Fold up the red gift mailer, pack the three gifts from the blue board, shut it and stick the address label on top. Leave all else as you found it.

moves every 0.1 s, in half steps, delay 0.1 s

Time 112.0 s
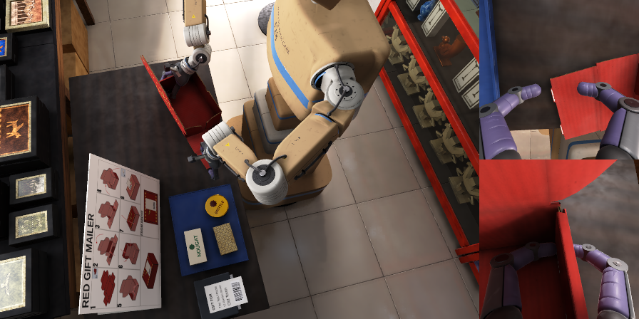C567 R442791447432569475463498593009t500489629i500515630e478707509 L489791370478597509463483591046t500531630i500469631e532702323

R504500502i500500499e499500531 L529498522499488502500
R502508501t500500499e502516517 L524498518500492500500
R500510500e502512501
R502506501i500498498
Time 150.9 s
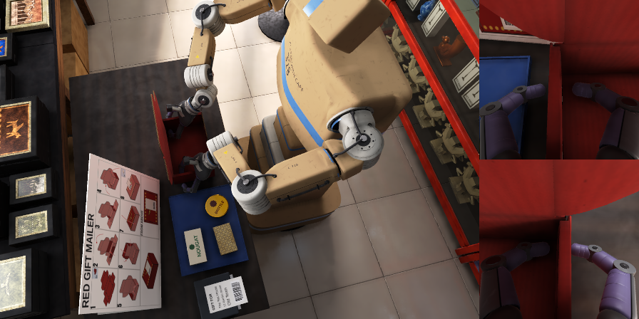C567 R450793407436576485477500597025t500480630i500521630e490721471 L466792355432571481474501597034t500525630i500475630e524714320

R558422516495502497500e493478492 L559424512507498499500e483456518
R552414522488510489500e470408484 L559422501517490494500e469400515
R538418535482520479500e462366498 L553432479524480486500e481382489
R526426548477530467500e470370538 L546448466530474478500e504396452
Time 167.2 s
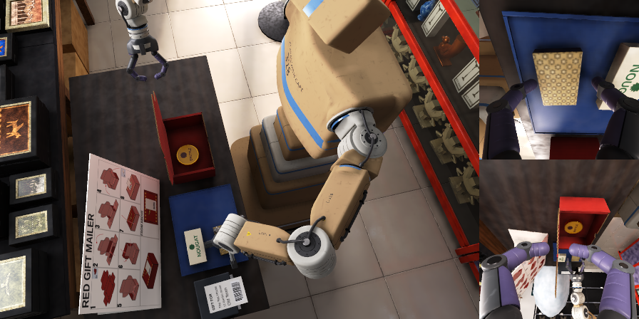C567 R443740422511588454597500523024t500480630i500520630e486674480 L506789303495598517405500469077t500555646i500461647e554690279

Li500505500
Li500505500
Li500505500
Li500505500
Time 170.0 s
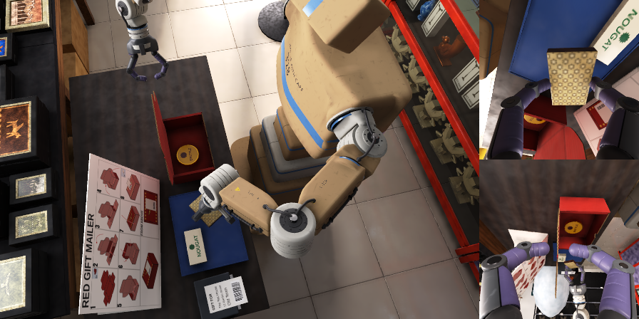C567 R443740422511588454597500523024t500480630i500520630e486674480 L491769328488599510434500425053t500551646i500482647e542681289

L454480605500440500500
L455486610500440500500e431500601
L459494612502442501500e438496612
L463498610502444501500e449496618
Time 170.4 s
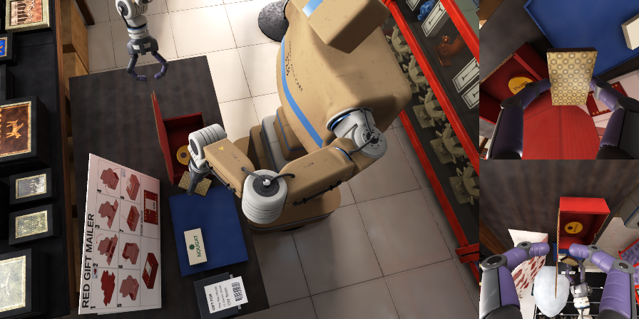C567 R443740422511588454597500523024t500480630i500520630e486674480 L481766350485599505471500404053t500551646i500482647e528680306

L462498611499444502500e456500629
L463500612499444502500e468500642
L464500611501444503500e482506645
L474498581500458504500
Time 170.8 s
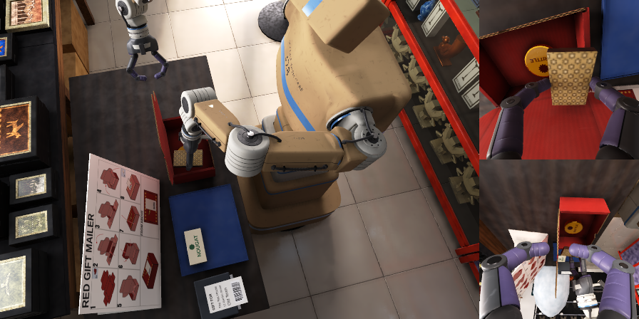C567 R443740422511588454597500523024t500480630i500520630e486674480 L473766372484599498510500401053t500551646i500482647e519679333

L489498540501480503500
hold
hold
hold
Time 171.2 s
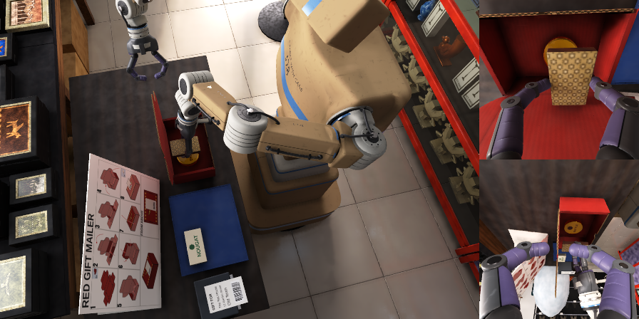C567 R443740422511588454597500523024t500480630i500520630e486674480 L470766380484599496524500403053t500551646i500482647e518680347

hold
hold
L505496496
L506496494
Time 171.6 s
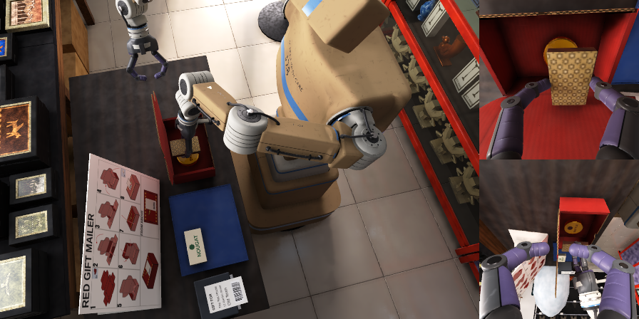C567 R443740422511588454597500523024t500480630i500520630e486674480 L470766381484599496524500403053t500551646i500482647e518680347

hold
L504498497
hold
L502506501
L501538510
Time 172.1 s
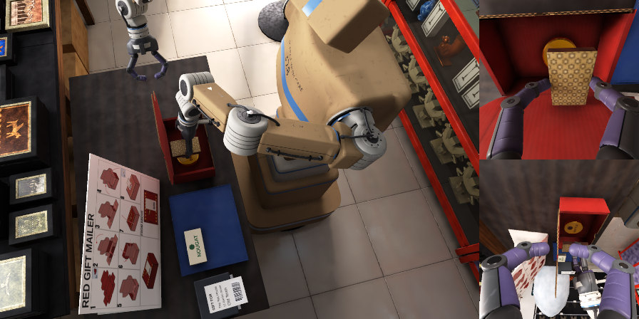C567 R443740422511588454597500523024t500480630i500520630e486674480 L470766380483599496524500403053t500551646i500482647e518680346

L500570516
L499576513
L500564509
L503550504
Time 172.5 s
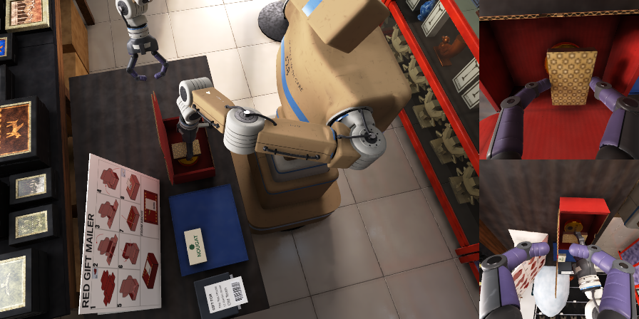C567 R443740422511588454597500523024t500480630i500520630e486674480 L470778383484599496524500403053t500551646i500482647e517689351

L504540500
L505522498
hold
hold
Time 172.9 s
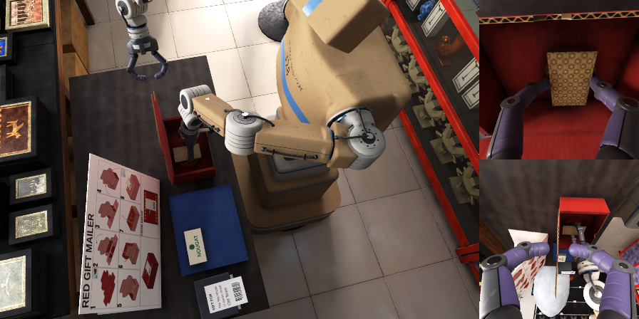C567 R443740422511588454597500523024t500480630i500520630e486674480 L470787383484599496524500403053t500551646i500482646e518695353

Li500515495
Lt500495500i500507498
Lt500501500i500500501
L504498497t500502500i500498500
Lt500504500i500496500
Lt500510500i500481499
Lt500517500i500461498
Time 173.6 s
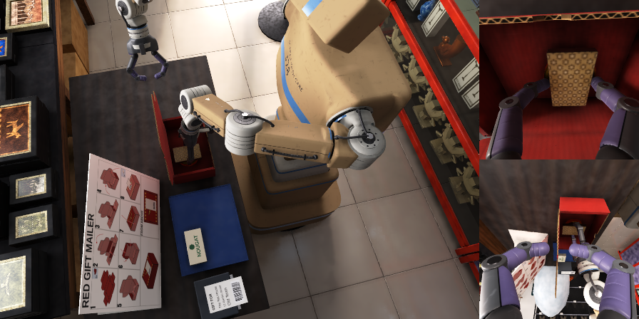C567 R443740422511588454597500523024t500480630i500520630e486674480 L470787383484599496524500403059t500554646i500478647e518695353

Lt500509500i500468499
Lt500502500i500480499
Lt500494500i500494500
Lt500492500
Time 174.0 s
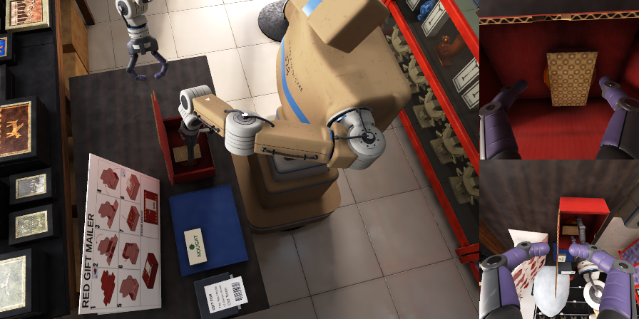C567 R443740422511588454597500523024t500480630i500520630e486674480 L470787383483599496524500403102t500564646i500445646e517695353

Lt500492500
L503496499
L503468499
L504424497
L509402480500508500500
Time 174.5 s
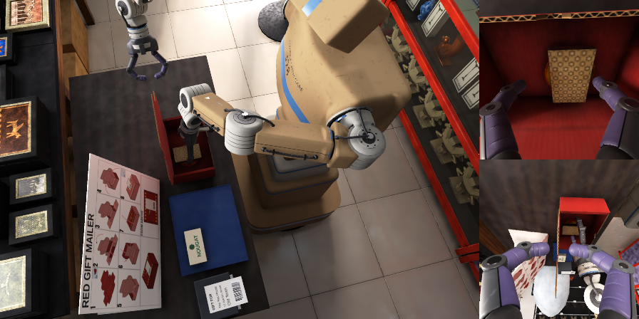C567 R443740422511588454597500523024t500480630i500520630e486674480 L470783383483599496524500403095t500556646i500444647e517694352

L513410455498520499500e501432441
L521440425499534497500e506444410
L528472404500544496500e513462389
L532490388502552496500e523474380
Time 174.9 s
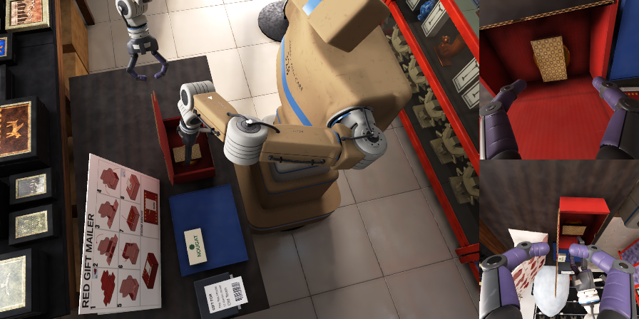C567 R443740422511588454597500523024t500480630i500520630e486673480 L472768373483599499507500400095t500556646i500444647e518680340

L532492388501554498500e531482385
L531494389500552500500e538490393
L529496388500552500500e544490403
L526502386500556500500
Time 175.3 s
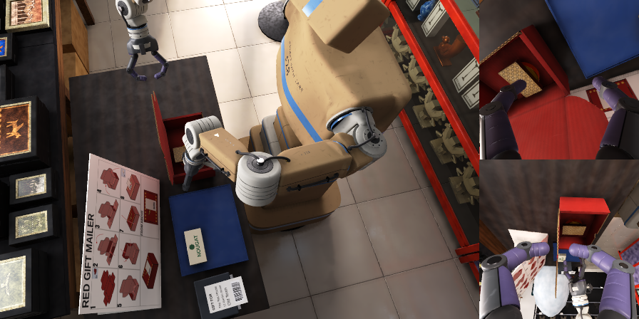C567 R443740422511588454597500523024t500480630i500520630e486674480 L478767350484599505470500405095t500556646i500444647e524676315

L520508388500558500500
L514514387498560499500
L507520387498562499500
L503524390498562499500e517534468
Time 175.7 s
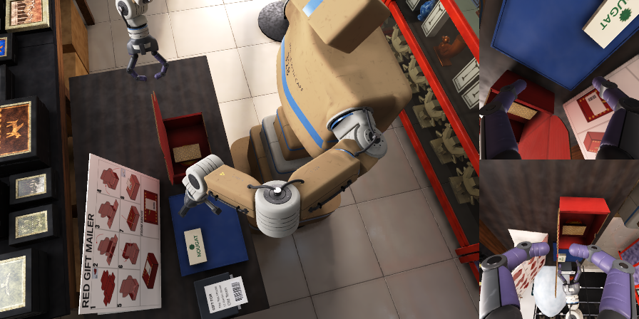C567 R443740422511588454597500523024t500480630i500520630e486674480 L482769327488599511434500425095t500556646i500444647e534675299

L502528392500564500500e509542475
L502530392500564500500e497544489
L501528391501564503500e489544508
L501522419501548503500e483540514
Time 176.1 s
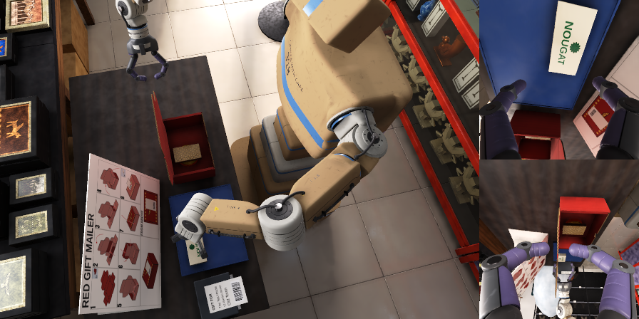C567 R443740422511588454597500523024t500480630i500520630e486673480 L482776304494599516408501461095t500556646i500444647e537682293

L501506464499524502500
hold
hold
hold
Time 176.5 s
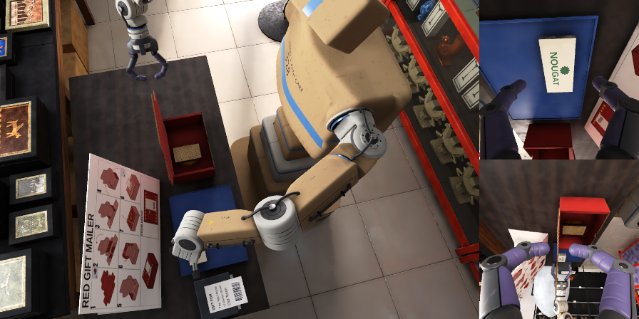C567 R443740422511588454597500523024t500480630i500520630e486674480 L482778296496598517403501477095t500556646i500445647e536686294

hold
hold
L502496505
hold
hold
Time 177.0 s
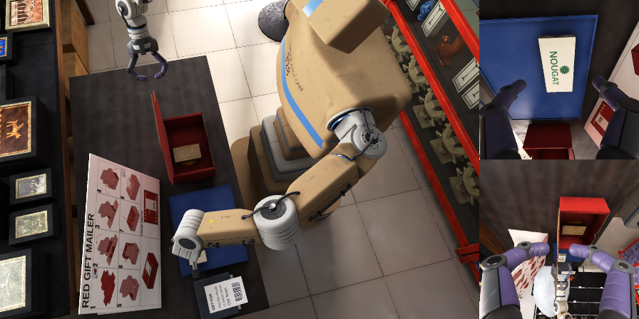C567 R443740422511588454597500523024t500480630i500520630e486674480 L481778297496598517403500476095t500556646i500445647e536686294

hold
L504506502t500497500i500505500
L504514502
L504520502t500497500i500505500
L504520502t500497500i500505500
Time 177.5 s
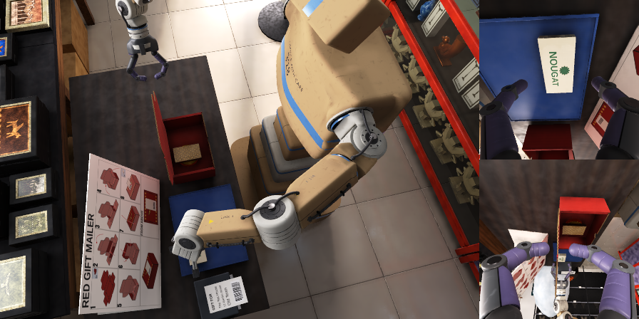C567 R443740422511588454597500523024t500480630i500520630e486674480 L481779297496598517403500476090t500554646i500448647e535687294

L504518502t500497500i500505500
L503518504t500497500i500505500
L503518504t500497500i500505500
L504518502t500497500i500505500
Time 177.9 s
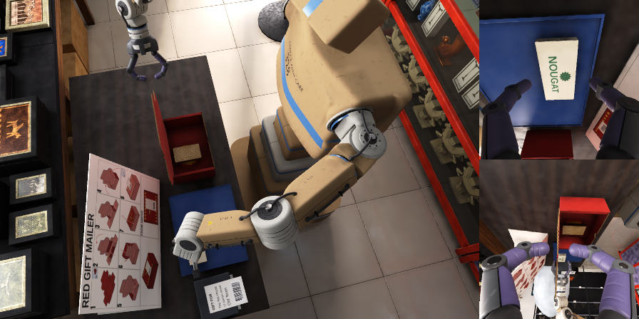C567 R443740422511588454597500523024t500480630i500520630e486674480 L481784297496598517403500476081t500551646i500453647e534690295

L504518502t500497500i500505500
L504516502t500496500i500505500
L504508502i500505500
Lt500497500i500505500
